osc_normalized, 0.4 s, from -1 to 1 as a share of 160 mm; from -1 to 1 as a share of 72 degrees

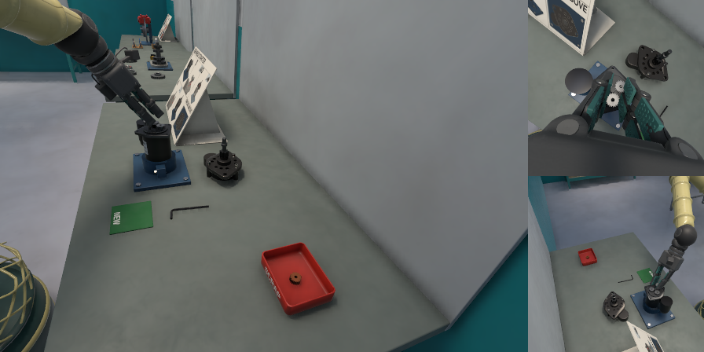R 725 -203 183, 55 12 -83, 23 -97 0, 21. Base. Camera 608 -959 464, 47 70 -53, 86 -50 9

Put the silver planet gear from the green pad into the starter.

[0.000, 0.000, -0.016, 0.000, 0.000, 0.000, 1.00, 0.000, 0.000, 0.000]
